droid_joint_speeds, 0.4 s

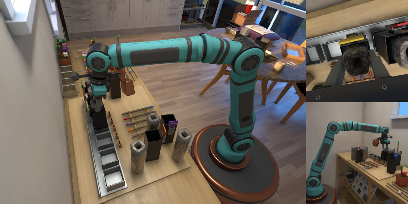R joints -4 17 79 3 74 163, 869 62 954, 16 6 -98, 34 -94 0, 45. Camera 696 626 1490, -9 -74 -67, -100 5 8

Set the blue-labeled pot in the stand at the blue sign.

[0.00, 0.00, -0.05, 0.00, 0.05, 0.00, 0.52]
